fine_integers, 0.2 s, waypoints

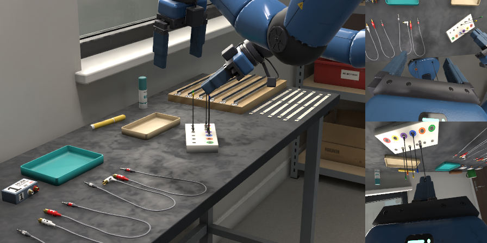R 557 -298 157, 72 28 -63, -37 93 0, 3. L 541 -70 289, 14 -11 -98, -39 -92 5, 94. Camera 62 1073 582, 36 -87 -33, -93 -38 0
55722,-29787,15681,-4219,22215,1966,270,54083,-7035,28868,29896,-5993,2433,9400

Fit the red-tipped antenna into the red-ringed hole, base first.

57714,-32958,16048,-4219,22233,1974,0,54145,-7068,28834,29898,-5993,2428,9400
